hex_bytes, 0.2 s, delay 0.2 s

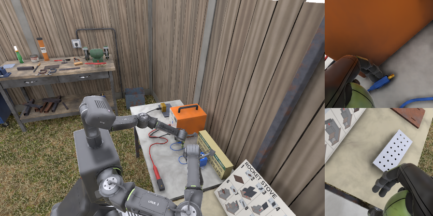R 199 856 560, -2 92 39, 23 39 -89, 27, tips 14 25 124, 24 68 126, 6 67 125, -10 40 66, -22 39 59. L 182 1025 1004, 9 100 2, 11 1 -99, 60, tips 15 -9 125, 23 -84 125, 7 -85 125, -10 -40 66, -21 -39 59. Base. Camera 1047, 2 56 83, 100 -3 0

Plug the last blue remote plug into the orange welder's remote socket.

800800800800800800B798008008008008008008008008008008008008008008007F97ED8268008008005B2800800800800800800800800800800800800800800800800800800
